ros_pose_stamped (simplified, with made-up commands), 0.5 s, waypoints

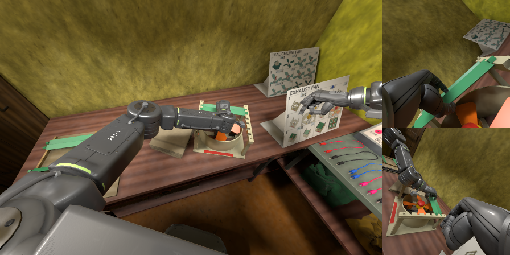R 580 -285 1082, 6 30 -95, 58 77 28, 0, tips 18 37 68, 15 40 104, 5 36 63, -8 34 56, -18 32 50. L 683 -17 942, 54 6 -84, -84 -7 -54, 12, tips 13 -22 104, 13 -56 105, 6 -38 54, -8 -35 48, -18 -34 44. Base. Head 14 49. Camera 130 17 1413, 64 16 -75, 24 -97 0
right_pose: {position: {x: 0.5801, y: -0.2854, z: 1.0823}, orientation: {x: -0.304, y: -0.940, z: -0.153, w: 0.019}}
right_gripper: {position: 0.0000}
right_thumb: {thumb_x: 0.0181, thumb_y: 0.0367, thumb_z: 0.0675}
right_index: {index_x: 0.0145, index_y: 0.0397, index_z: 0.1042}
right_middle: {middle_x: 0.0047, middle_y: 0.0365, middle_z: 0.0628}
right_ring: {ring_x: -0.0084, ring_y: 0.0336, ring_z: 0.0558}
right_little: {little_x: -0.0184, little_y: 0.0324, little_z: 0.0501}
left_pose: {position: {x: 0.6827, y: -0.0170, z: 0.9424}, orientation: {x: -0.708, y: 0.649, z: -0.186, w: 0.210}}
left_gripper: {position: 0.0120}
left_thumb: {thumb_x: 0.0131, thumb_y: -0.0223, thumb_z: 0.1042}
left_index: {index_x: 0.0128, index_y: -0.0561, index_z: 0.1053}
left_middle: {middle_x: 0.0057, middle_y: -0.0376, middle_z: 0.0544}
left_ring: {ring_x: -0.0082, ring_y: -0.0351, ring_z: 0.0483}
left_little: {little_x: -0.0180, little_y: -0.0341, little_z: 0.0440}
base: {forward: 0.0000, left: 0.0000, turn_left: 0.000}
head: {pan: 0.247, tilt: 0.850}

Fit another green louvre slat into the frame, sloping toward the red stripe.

right_pose: {position: {x: 0.5805, y: -0.2853, z: 1.0821}, orientation: {x: -0.304, y: -0.940, z: -0.152, w: 0.019}}
right_thumb: {thumb_x: 0.0183, thumb_y: 0.0369, thumb_z: 0.0684}
right_index: {index_x: 0.0150, index_y: 0.0394, index_z: 0.1048}
right_middle: {middle_x: 0.0047, middle_y: 0.0365, middle_z: 0.0627}
right_ring: {ring_x: -0.0084, ring_y: 0.0336, ring_z: 0.0559}
right_little: {little_x: -0.0183, little_y: 0.0324, little_z: 0.0501}
left_pose: {position: {x: 0.6809, y: -0.0168, z: 0.9373}, orientation: {x: -0.682, y: 0.624, z: -0.254, w: 0.284}}
left_gripper: {position: 0.0000}
left_thumb: {thumb_x: 0.0138, thumb_y: -0.0302, thumb_z: 0.1026}
left_index: {index_x: 0.0138, index_y: -0.0479, index_z: 0.1032}
left_middle: {middle_x: 0.0058, middle_y: -0.0377, middle_z: 0.0544}
left_ring: {ring_x: -0.0083, ring_y: -0.0353, ring_z: 0.0481}
left_little: {little_x: -0.0178, little_y: -0.0342, little_z: 0.0439}
base: {forward: -0.0001, left: 0.0001, turn_left: 0.001}
